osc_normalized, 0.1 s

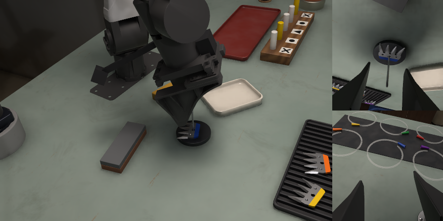R 272 -304 124, 84 26 -48, 42 -86 28, 75. L 276 193 56, 32 17 -93, -45 89 1, 51. Camera 559 -174 418, -52 60 -61, 80 60 -9

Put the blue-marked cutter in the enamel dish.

[0.000, 0.000, 0.000, 0.000, 0.000, 0.000, -1.00, 0.027, 0.012, -0.054, 0.001, -0.005, -0.002, -0.36]
